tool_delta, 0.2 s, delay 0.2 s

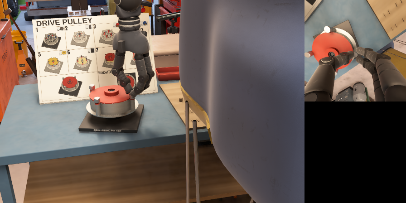R -66 414 1000, 1 100 0, 85 -1 -52, 5, tips 0 -15 177, 15 13 178, -15 13 178. Camera 534, -1 42 91, 100 2 0

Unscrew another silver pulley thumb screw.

R497503500500500592501t500499500i500500500m500500500
